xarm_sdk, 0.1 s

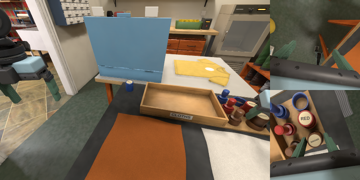R 469 -464 866, 29 -17 -94, -48 -88 1, 51. L 541 272 953, 0 0 -100, 0 -100 0, 110. Base. Camera 245 -7 1177, 81 -7 -59, -9 -100 0
right.set_servo_cartesian([468.5, -463.8, 866.5, 179.5, -19.6, -28.4])
right.set_gripper_position(397)
left.set_servo_cartesian([540.5, 271.6, 952.5, 179.9, 0.0, 0.1])
left.set_gripper_position(850)
base.move(0.0, 0.0, 0.0)

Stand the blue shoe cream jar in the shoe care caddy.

right.set_servo_cartesian([469.8, -461.9, 899.6, 179.6, -19.7, -28.4])
left.set_servo_cartesian([540.6, 271.6, 952.5, 179.9, 0.0, 0.1])
